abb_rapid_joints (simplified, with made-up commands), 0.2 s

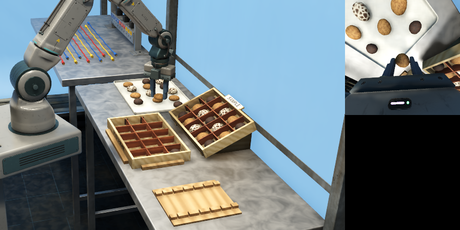R joints 14 30 7 107 -5 43 -29, 546 -72 934, 1 0 -100, 42 -91 1, 39. Torso joints 523. Base. Camera -678 -1528 1706, 61 68 -41, 76 -65 4
MoveAbsJ [13.8,29.8,6.8,106.9,-5.0,42.9,-29.1], v10, fine, tool0;
g_MoveTo 39.5;
Set_torso [522.9];
Set_base [0.0,0.0,0.0];

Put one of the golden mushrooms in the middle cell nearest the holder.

MoveAbsJ [19.3,27.0,6.6,111.9,-4.6,41.0,-34.6], v300, fine, tool0;
g_MoveTo 37.9;
